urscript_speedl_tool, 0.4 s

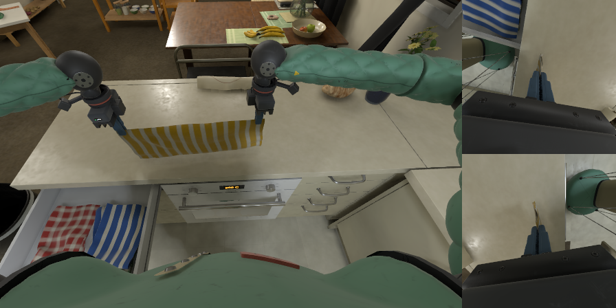R 94 463 465, 0 100 0, 11 0 -99, 2. L -356 464 415, 0 100 0, -10 0 99, 3. Base. Head 0 55. Camera 1578, 0 82 57, 100 0 0

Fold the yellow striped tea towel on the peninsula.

speedl(in_tool([-0.002, 0.042, 0.055, 0.00, 0.00, 0.00]), a=5) # right
rq_move(255) # right
speedl(in_tool([0.003, -0.043, 0.052, 0.00, 0.00, -0.02]), a=5) # left
rq_move(248) # left
set_base([0.000, 0.000, 0.000])
set_head([0.00, 0.00])
